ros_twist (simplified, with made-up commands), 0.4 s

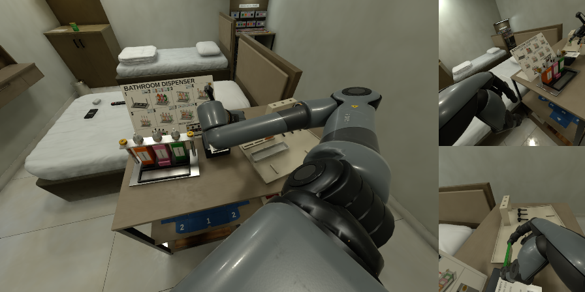R 470 -380 185, 64 -24 -73, -45 -89 -9, 29, tips 16 14 123, 26 74 125, 6 45 64, -13 42 57. L 617 355 304, -16 -30 -94, -68 72 -12, 12, tips 17 -26 124, 25 -67 125, 6 -44 75, -13 -40 66. Base. Head -38 48. Camera 112 -49 566, 53 -41 -74, -62 -79 0

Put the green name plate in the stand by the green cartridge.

right_twist: {linear: {x: 0.019, y: 0.100, z: -0.001}, angular: {x: -0.04, y: 0.00, z: -0.06}}
right_gripper: {position: 0.013}
right_thumb: {thumb_x: 0.000, thumb_y: 0.000, thumb_z: 0.000}
right_index: {index_x: 0.000, index_y: 0.000, index_z: 0.000}
right_middle: {middle_x: 0.000, middle_y: 0.000, middle_z: 0.000}
right_ring: {ring_x: 0.000, ring_y: 0.000, ring_z: 0.000}
left_twist: {linear: {x: 0.000, y: 0.000, z: 0.000}, angular: {x: 0.00, y: 0.00, z: 0.00}}
left_gripper: {position: 0.012}
left_thumb: {thumb_x: 0.000, thumb_y: 0.000, thumb_z: 0.000}
left_index: {index_x: 0.000, index_y: 0.000, index_z: 0.000}
left_middle: {middle_x: 0.000, middle_y: 0.000, middle_z: 0.000}
left_ring: {ring_x: 0.000, ring_y: 0.000, ring_z: 0.000}
cmd_vel: {linear: {x: 0.000, y: 0.000}, angular: {z: 0.000}}
head: {pan: 0.00, tilt: 0.00}
